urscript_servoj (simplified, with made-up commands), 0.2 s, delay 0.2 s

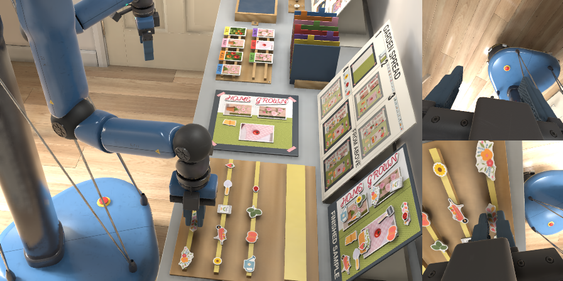R joints 43 -6 115 0 -109 67, 305 -430 40, 0 -1 -100, -94 34 0, 16. L joints 19 -19 125 0 -107 -19, 300 290 38, 0 0 -100, 0 -100 0, 94. Torso joints 651. Base. Camera 168 -1175 953, 17 72 -67, 97 -23 0
right: servoj([0.7575, -0.1067, 2.0051, -0.0062, -1.8970, 1.1632])
right: rq_move(212)
left: servoj([0.3255, -0.3286, 2.1899, -0.0002, -1.8615, -0.3255])
left: rq_move(0)
set_torso([0.651])
set_base([0.000, 0.000, 0.0000])

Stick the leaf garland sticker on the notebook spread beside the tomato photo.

right: servoj([0.4849, -0.0385, 1.9705, -0.0035, -1.9328, 1.4360])
right: rq_move(231)
set_base([0.000, 0.000, 0.0004])
